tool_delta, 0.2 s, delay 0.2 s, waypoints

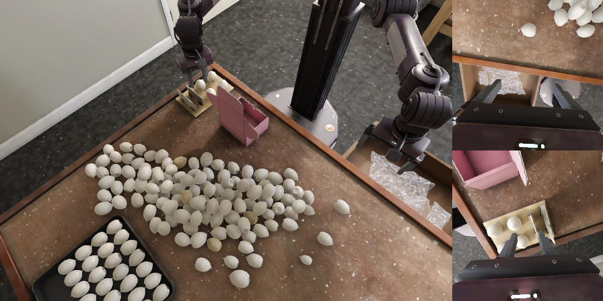R -153 726 679, -3 100 -7, -88 -6 -47, 44. L 371 674 327, 0 100 0, -74 0 68, 110. Base. Camera 1590, -6 88 47, 100 7 0

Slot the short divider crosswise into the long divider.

R470529515508496471500 L500499501 B500500500
